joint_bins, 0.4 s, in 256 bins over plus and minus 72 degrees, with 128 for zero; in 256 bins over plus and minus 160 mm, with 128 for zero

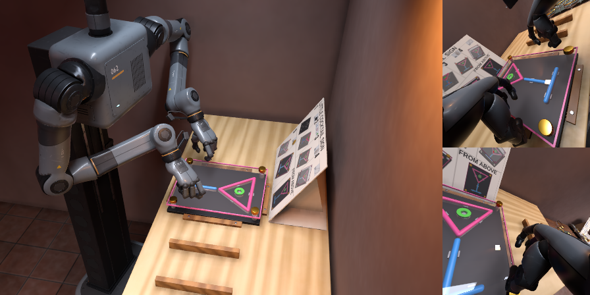R joints -16 13 -59 118 -42 -91 78, 338 -45 80, 0 1 -100, 89 -45 0, 24, tips 17 19 108, 26 74 109, 6 44 75, -13 40 66. L joints -14 77 -56 140 -16 -43 68, 293 170 78, -1 -1 -100, -91 41 1, 24, tips 17 -19 107, 26 -74 109, 6 -44 75, -13 -41 66. Torso joints 814. Base. Camera 798 -937 1006, -29 75 -59, 93 37 1

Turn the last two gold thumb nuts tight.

139 135 133 129 148 142 105 62 128 128 128 128 128 128 128 128 128 128 128 128 131 112 132 124 131 104 139 64 128 128 128 128 128 128 128 128 128 128 128 128 128 128 128 128
